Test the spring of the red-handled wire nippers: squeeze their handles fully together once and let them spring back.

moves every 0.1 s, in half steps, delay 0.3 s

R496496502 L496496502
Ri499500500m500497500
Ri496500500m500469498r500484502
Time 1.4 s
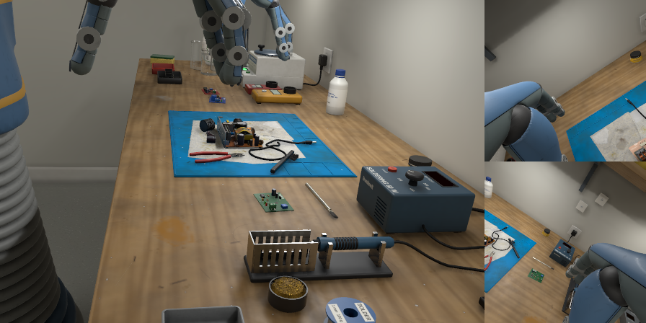C521 R474528402500600500599500517154t526483696i537667699m507668700r478668694e415395470 L509543563500600500401500483154t526517696i537333698m507332700r478331694e407417625

Ri493500499m501431477r500434490
Ri492500499m503417440r502408454
Ri494501499m503442434r504425417
Rm502477456r504468430
Ri499500500
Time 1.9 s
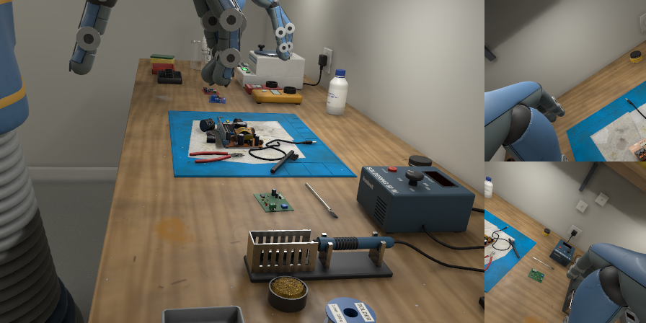C521 R474528402500600500599500517138t526483696i533666698m507628694r478638695e415395470 L509543563500600500401500483154t526517696i537333699m507332700r478331694e407417625

Rm501499491r500500490 L496498502
Rm501500493
Re498498483
Rm500500498e480482463
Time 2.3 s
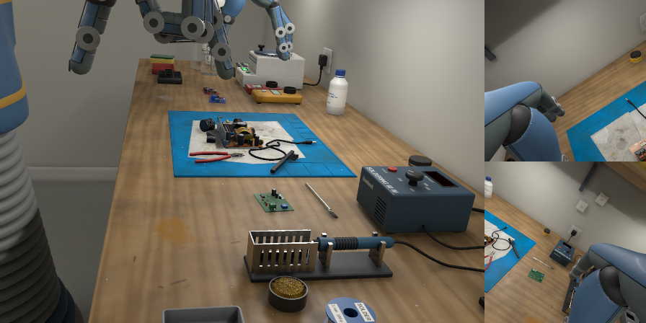C521 R474528402500600500599500516110t527482696i527668697m510570627r482565609e415395470 L509543563500600500401500483154t526517696i537333699m507332700r478331694e407417625

Re461468444
Re452462430
Re447464424
Re446468422
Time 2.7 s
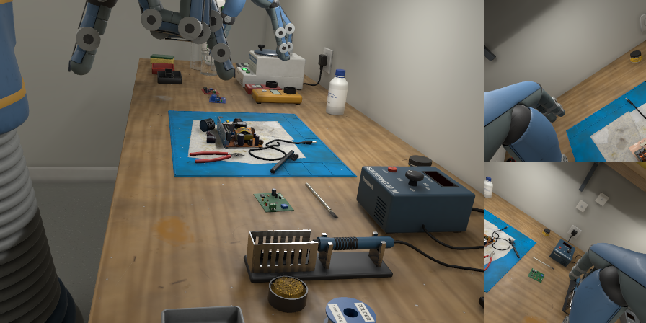C521 R474528402500600500599500517110t526482696i527667697m511570620r481564607e413393468 L509544563500600500401500483154t526517696i537333699m507332700r478331694e407417625

Re445474421
Re445478418
Re447484417
Re449490416
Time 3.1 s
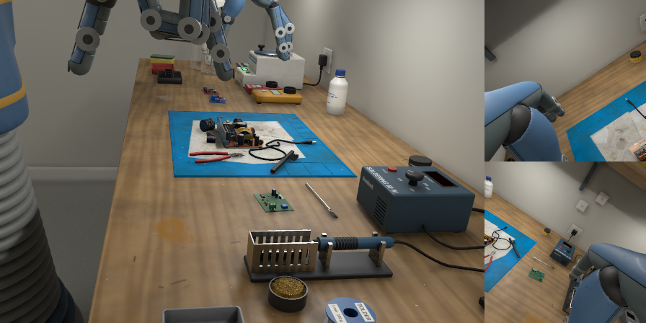C521 R474528402499600500599501516110t526482696i527667697m511570620r481564607e403386457 L509543563500600500401500483154t526517696i537333698m507332700r478331694e407417625

Re450494418
Re454500420
Re457504423
Re461508426
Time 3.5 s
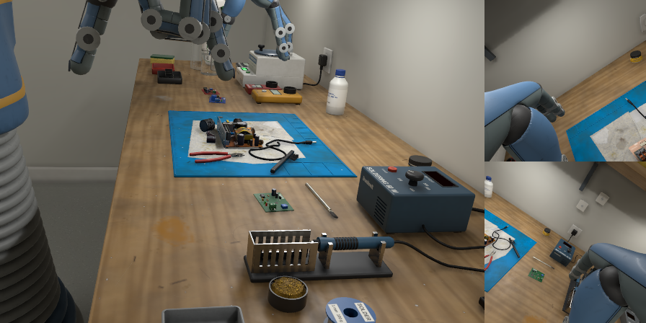C521 R474528402499600500599501516110t526482696i527667697m511570620r481564607e392381444 L509543563500600500401500483154t526517696i537333698m507332700r478331694e407417625

Re464512431
Re468514435
Re473516440
Re477518444
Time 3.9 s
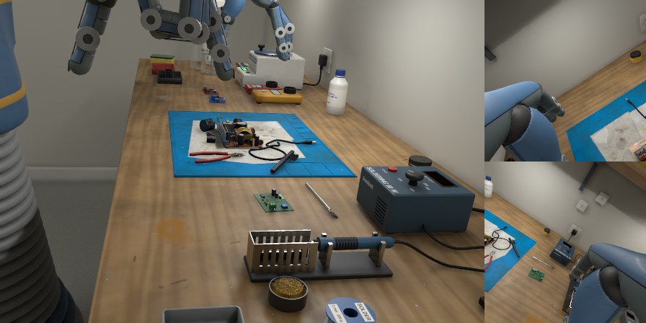C521 R474528402499600500599501517110t526482696i527667697m511570620r481564607e383380432 L509543563500600500401500483154t526517696i537333698m507332700r478331694e407417625

Re480520449
Re484520452
Re488520456
Re490518460
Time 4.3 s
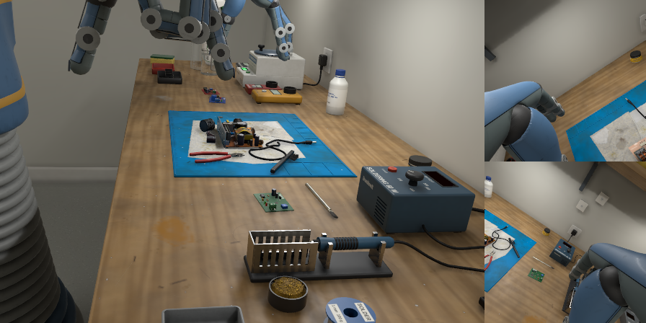C521 R474528402499600500599501516110t526482696i527667697m511570620r481564607e375381422 L509543563500600500401500483154t526517696i537333698m507332700r478331694e407417625

R498496505499502498500t500506502i500494502
R499496512499508498500t500511502i500488503e504510486
R501496524500514500500t500511501i500490502e511504503
R505496540500526500500t500512500i500488500e516496518
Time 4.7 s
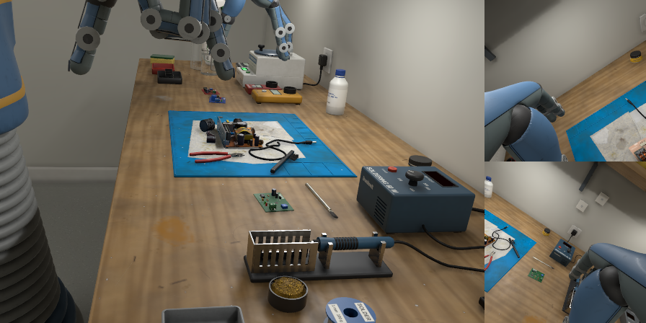C521 R474528402500600500599500516110t526482696i527667697m511570620r481564607e370383415 L509543563500600500401500483154t526517696i537333698m507332700r478331694e407417625

R509498561499532498500t500510499i500490499e524492528
R513504581499538498500t500511500i500490500
R515512596499538498500t500513500i500488500
R515518605500538500500t500513500i500488500e550506526
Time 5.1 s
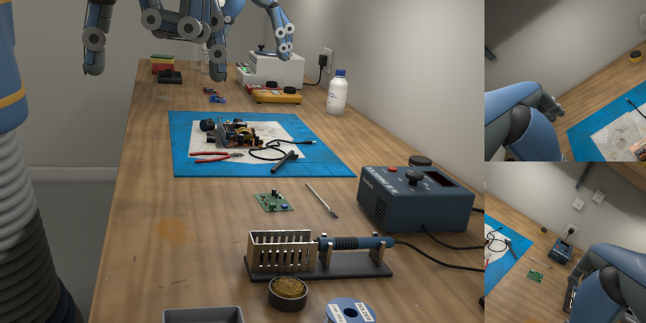C521 R475528405500600500600500509089t527496698i527653700m511570620r481564607e368383415 L509544563500600500401500483154t526517696i537333698m507332700r478331694e407417625

R515524605502538499500t500511500i500489500e560514523
R515530605501538497500t500510500i500488500e572518525
R514534603501538497500t500510500i500488496e585524532
R516538603501538497500t500509496i501488489e596526545
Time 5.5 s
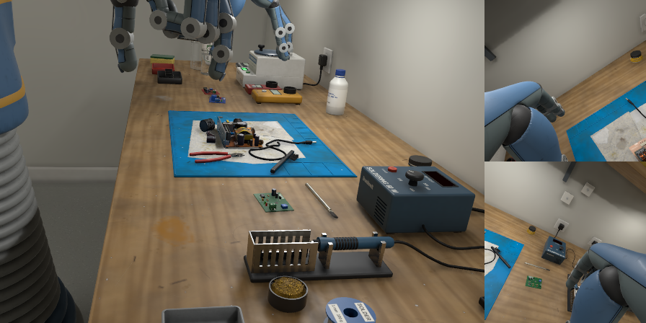C521 R478530419500600499599500486065t527512698i527637700m511570620r481564607e372381420 L509543563500600500401500483154t526517696i537333698m507332700r478331694e407417625

R516542600502538499500t501509492i503488480
R515548596502536499500t501509486i501496491
R514550592502536499500t501505489i501497491
R512550584502536499500t500501497i501499496
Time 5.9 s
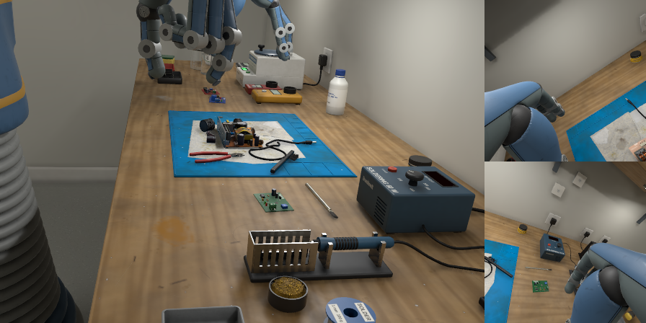C521 R481535436501600499593499464043t527525697i527620694m511570620r481564607e383383426 L509543563500600500401500483154t526517696i537333698m507332700r478331694e407417625

R512552579502538499500t501503494
R511552573502538499500t501504496i500500501
R510554570502538499500t500505498i500496500m500500497r500501497
R508554563500538500500t500501497i500500499m499500500r500501500
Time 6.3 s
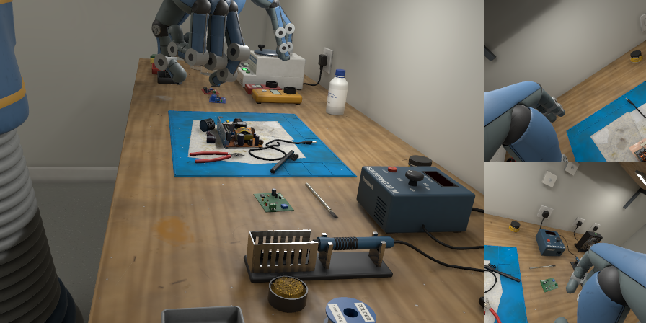C521 R484544451501600499583498444031t528534684i530612679m511570620r481564607e399387439 L509544563500600500401500483154t526517696i537333698m507332700r478331694e407417624

R507552560500538500500t500501499i500498498m500499500r501500500
R506552554500538500500t501499496i500502500m500500502r500499502
R506550549502536499500t501500498
R505550545502536499500
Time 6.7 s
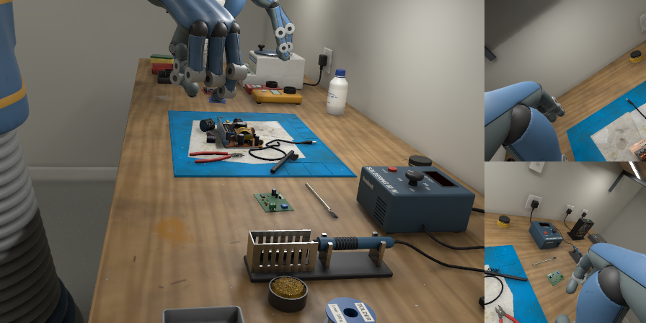C521 R487553462501600498567498426026t529538680i530610679m511570618r481565605e412394455 L509543563500600500401500483154t526517696i537333699m507332700r478331694e407417624

R504548538500534500500t500500499
R503546535500530500500e550566539
R502544530500520500500e545562530
R502542526e537556523
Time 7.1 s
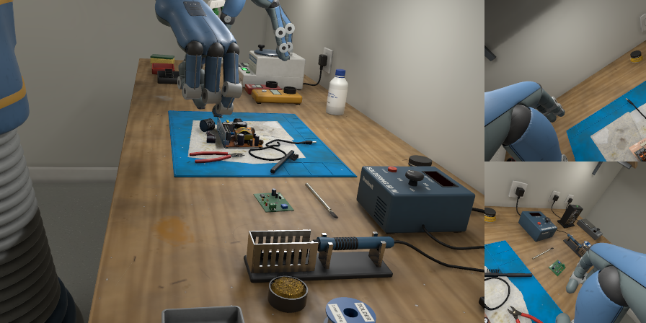C521 R488562470501600498549498413027t530538677i530612679m511570620r482564607e422402467 L509543563500600500401500483154t526517696i537333698m507332700r478331694e407417624

R502540521501504497500e532548522
R500538518
R499534514
R497532511
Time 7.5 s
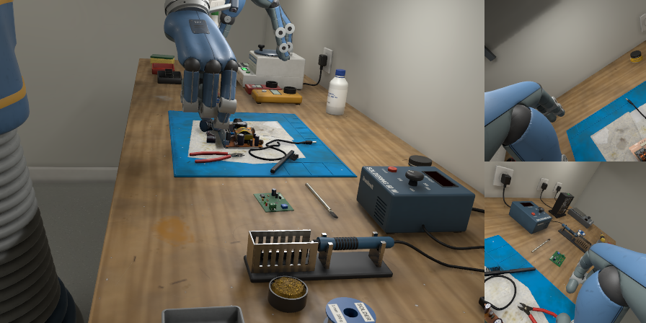C521 R489570476500600498536498407027t530538676i530612679m511570620r481564607e428411474 L509543563500600500401500483154t526517696i537333699m507332700r478331694e407416624

R497528508
R498524505
R500518504500500500500
R499514503
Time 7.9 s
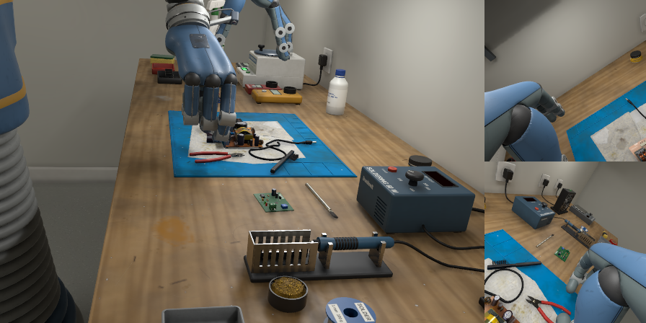C521 R490577478501600498536498407027t530538676i530612679m511570620r481564607e431416477 L509543563500600500401500483154t526517696i537333698m507332700r478331694e407416624

R497512504
hold
hold
hold
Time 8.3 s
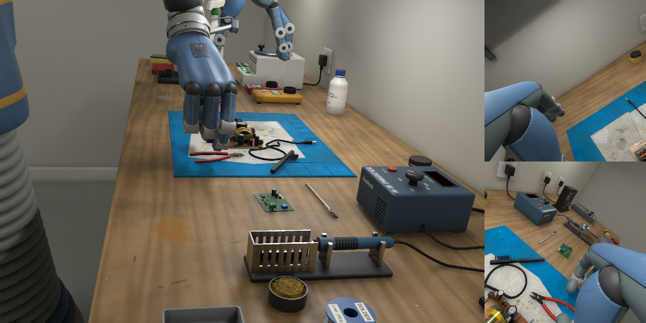C521 R490581479501600498536498407027t530538676i530612679m511570620r481564607e433419479 L509543563500600500401500483154t526517696i537333699m507332700r478331694e407417624

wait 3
R496494502
R495492503
hold
hold
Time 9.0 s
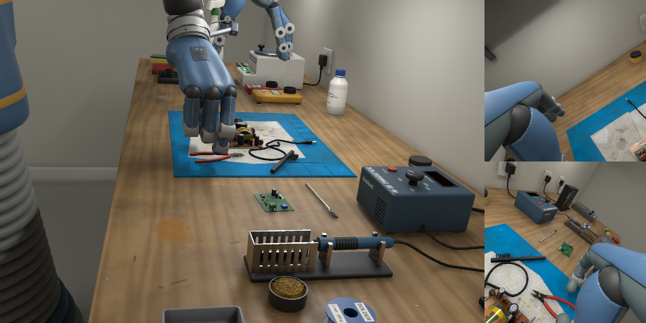C521 R490582479501600498536498407027t530538676i530612679m511570620r481564607e434420480 L509543563500600500401500483154t526517696i537333699m507332700r478331694e407417624

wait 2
R498500501
R497504499e511520492
R495508498
R495510498
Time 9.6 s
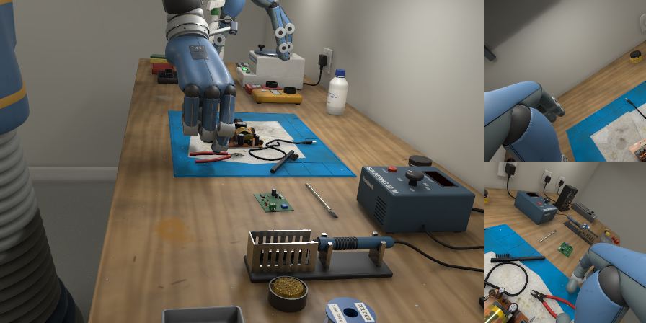C521 R489582479501600498536498407027t530538676i530612679m511570620r481564607e433419480 L509543563500600500401500483154t526517696i537333698m507332700r478331694e407417624

R495510498
R495510498
R495508498
R496510500500498500500
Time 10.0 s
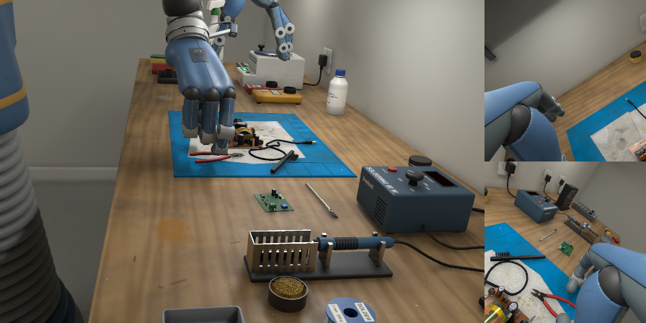C521 R489583479501600498536498407027t530538676i530612679m511570620r481564607e434421479 L509543563500600500401500483154t526517696i537333698m507332700r478331694e407417624

R497510499
R498510501
R498508501
R498508501
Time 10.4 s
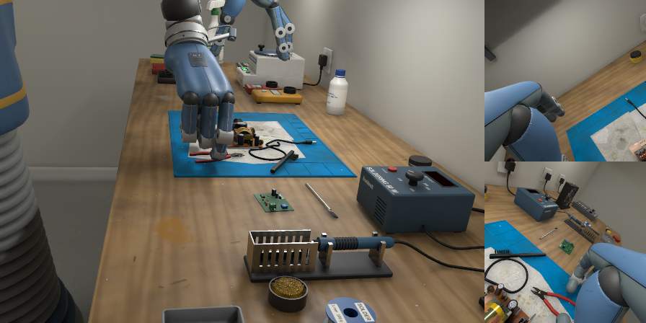C521 R489586478501600498536498407027t530538676i530612679m511570620r481564607e435422480 L509543563500600500401500483154t526517696i537333698m507332700r478331694e407417624

R496510502
R496510502
R496496502
hold
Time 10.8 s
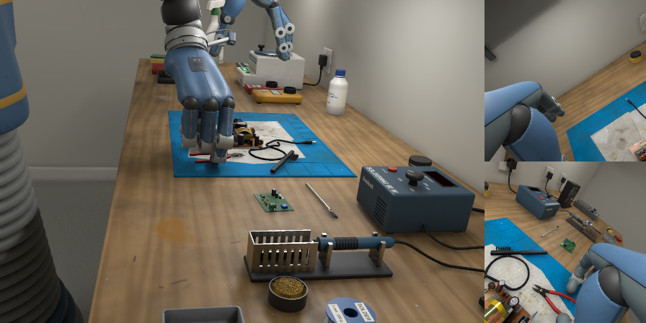C521 R489588478501600498536498407027t530538676i530612679m511570620r481564607e435424480 L509543563500600500401500483154t526517696i537333698m507332700r478331694e407417624

hold
hold
hold
hold
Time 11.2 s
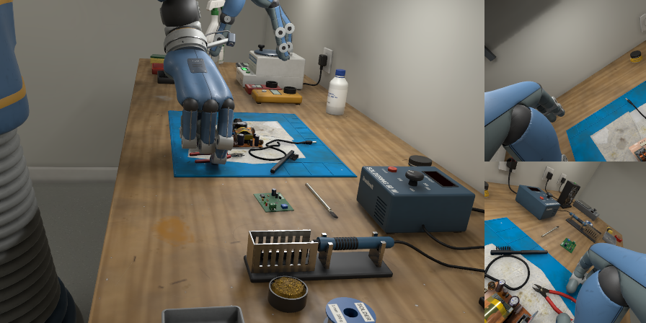C521 R489588478501600498536498407027t530538676i530612678m511570620r481564607e436424481 L509543563500600500401500483154t526517696i537333698m507332700r478331694e407417624

Rt500504500i500496500
Ri500495500
Ri501495500
Rt500497500i501495500
Ri501495500
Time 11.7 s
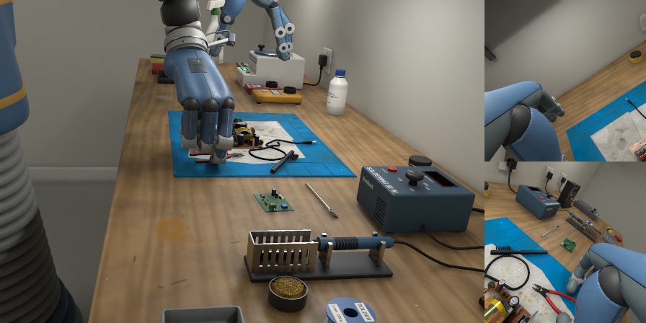C521 R489588478501600498536498407024t530540676i530610678m511570620r481564607e435424481 L509543563500600500401500483154t526517696i537333699m507332700r478331694e407417624

Ri500495500
Ri500495500
Ri500495500
Ri501495500
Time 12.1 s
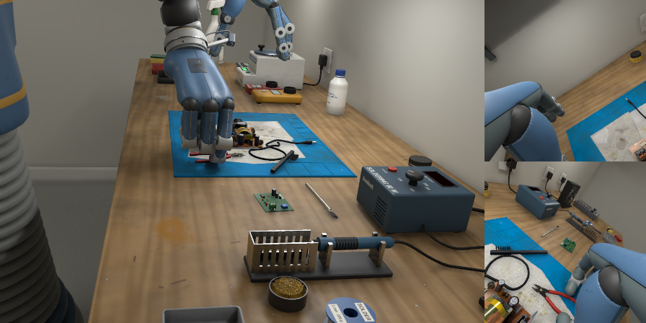C521 R489588478501600498536498407023t529538676i532604678m511570620r481564607e435424481 L509543563500600500401500483154t526517696i537333699m507332700r478331694e407417624

Rt500500501i500499500
Rt500503500i500498498m500500498r500501498
Rm500499495r500500495
Rt500504499i500497499m500499495r500500495
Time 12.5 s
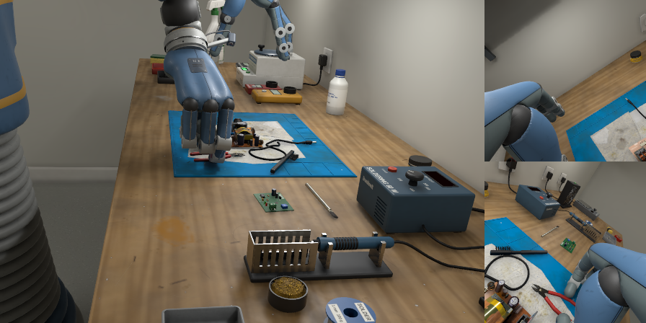C521 R489588478501600498536498407021t529538676i532599679m511570620r481564607e435424481 L509543563500600500401500483154t526517696i537333699m507332700r478331694e407417624

Ri500498500m500500495r500500495
Rt501506499i501495499m500500495r500501495
Rt501506499i501495499m500500495r500501496
Rt500506499i501494499m500500495r500501496
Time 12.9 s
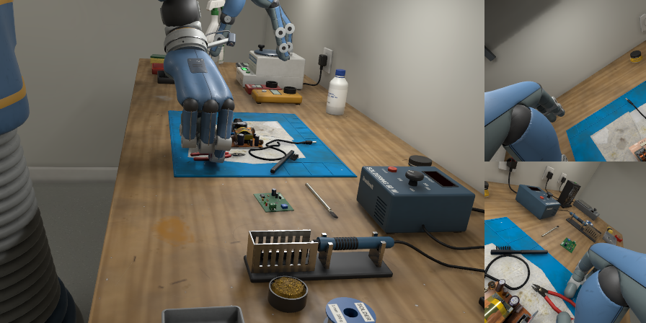C521 R489588478501600498536498407017t529541676i532598677m511569615r481564602e435424481 L509543563500600500401500483154t526517696i537333698m507332700r478331694e407417624

Rt500505499i501495499m500500495r500501496
Rt500506499i501494499m500500496r500501496
Rt500507499i501493498m500501496r500501497
Ri501492497m500501497r500502497
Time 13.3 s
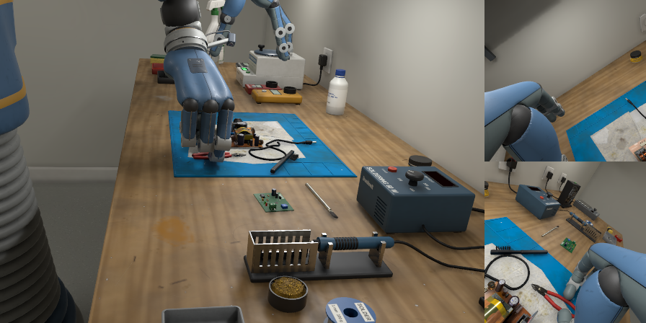C521 R489588478501600498536498407010t530546675i533593677m511570608r481566596e435424481 L509543563500600500401500483154t526517696i537333698m507332700r478331694e407417624

Rt500504499i500496499m500500499r500501499
R496496502t500500499i500500499m500499502r500499502
R496494502t500499499i500501499
Rt500498499i500502499
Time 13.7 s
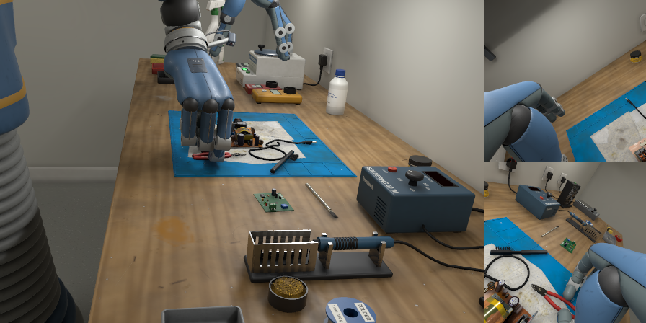C521 R489588478501600498536498407009t530546676i533593678m511571603r481568591e435424481 L509543563500600500401500483154t526517696i537333699m507332700r478331694e407417624

Rt500497500i500504500
R498496501t500495501i500504500
Rt500490503i498518500m500500507r500499506
Rt498488508i498520500m500500510r500499509
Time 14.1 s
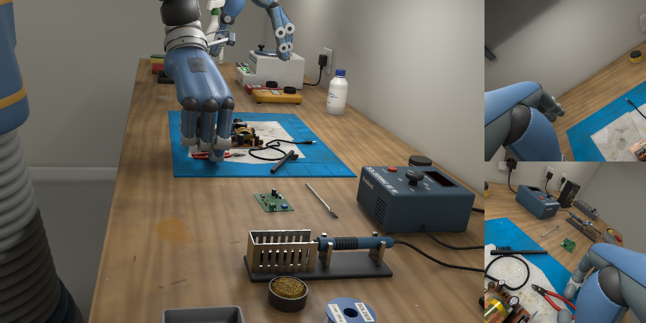C521 R489588478501600498536498407012t530544675i533595678m511570605r481567594e435424481 L509543563500600500401500483154t526517696i537333699m507332700r478331694e407417624

Rt498492506i498515500m500500510r500499509
Rt497494504i499502500m500501507r500499506
R494500505t498492503i500496500
R494496505t496491503r500500502
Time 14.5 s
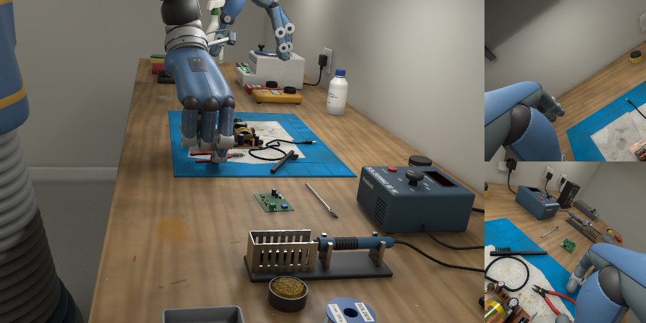C521 R489587478501600498536498407029t529537680i531615678m511569614r481565601e435423481 L509543563500600500401500483154t526517696i537333699m507332700r478331694e407417624

R494484505t495493500m500500501
R493472504t497497496
R495454503t499495506i496508516
R496434502t504485517i496516522e484468479
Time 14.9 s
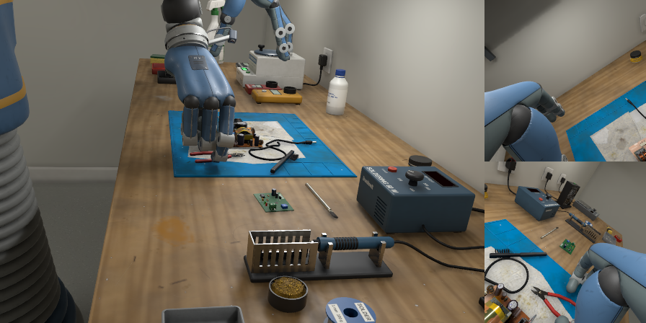C521 R489586478501600499536498407031t527535682i530612678m511570619r481565606e435423480 L509544563500600500401500483154t526517696i537333698m507332700r478331694e407417624

R498416501t502478516i498517514e476456472
R498402501t501478508i500518505e471448466
R498396501t501478502i500525501e464446467
R496396502t502477499i500528500e464448467
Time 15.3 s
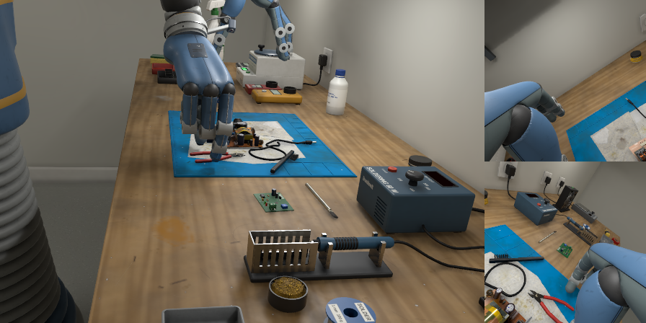C521 R489579478501600498536498407052t527520694i526626698m511570619r481565606e432418480 L509543563500600500401500483154t526517696i537333699m507332700r478331694e407417624

R498404501t500483499i500523498e466456470
R496416502t498488498e474466476
R498434501
R498454501i500501500
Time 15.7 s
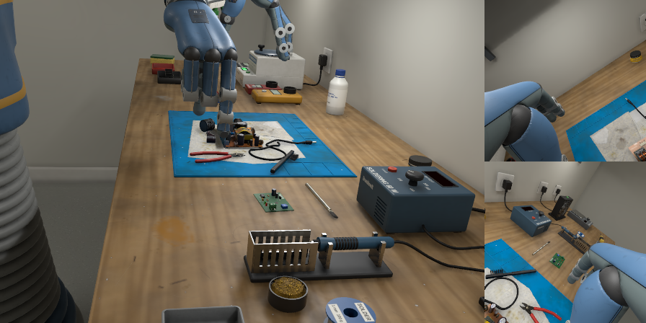C521 R489563478501600498536498407099t529490698i526659699m511570619r481565606e425407474 L509543563500600500401500483154t526517696i537333698m507332700r478331694e407417624

R498472501
R498484501
hold
hold
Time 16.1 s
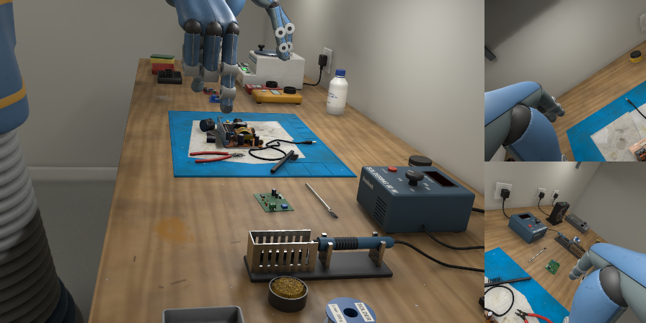C521 R489553478501600498537498407110t526482696i526667698m511570619r481565606e420400471 L509543563500600500401500483154t526517696i537333699m507332700r478331694e407417624

hold
hold
hold
hold
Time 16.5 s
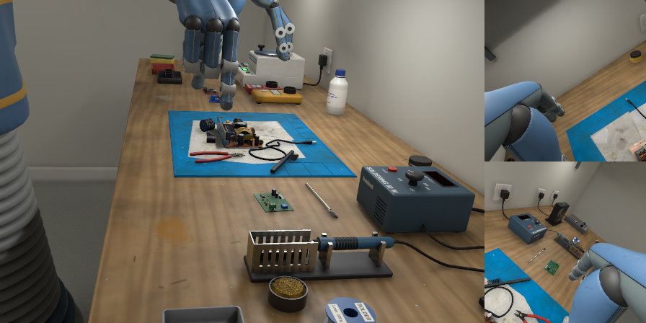C521 R489552478501600498536498407109t526482696i526665698m511570619r481565606e419399470 L509543563500600500401500483154t526517696i537333698m507332700r478331694e407417624

hold
hold
hold
hold
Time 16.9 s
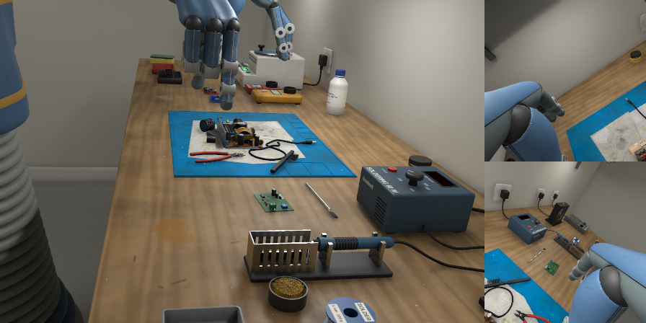C521 R489552478501600498536498407109t526482696i526665698m511570619r481565606e419399470 L509543563500600500401500483154t526517696i537333699m507332700r478331694e407417624

hold
hold
hold
hold
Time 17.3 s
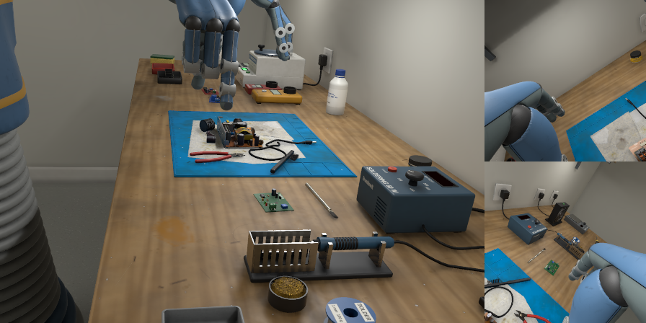C521 R489552478501600498536498407109t526482696i526665698m511570619r481565606e419399470 L509543563500600500401500483154t526517696i537333699m507332700r478331694e407417624

done
